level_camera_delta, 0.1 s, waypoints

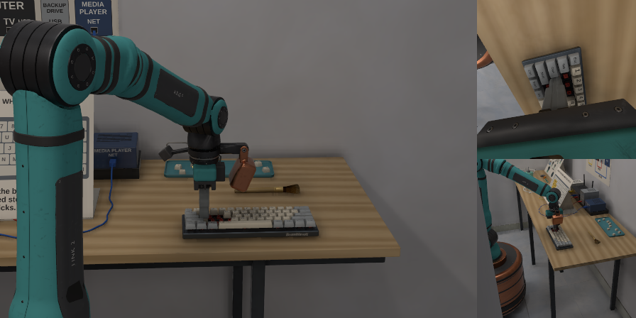R -67 684 1622, 0 100 0, -7 0 100, 0. Base. Camera 1486, 0 33 95, 100 -1 0

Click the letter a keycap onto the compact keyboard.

R500485500500499499500 B500500501
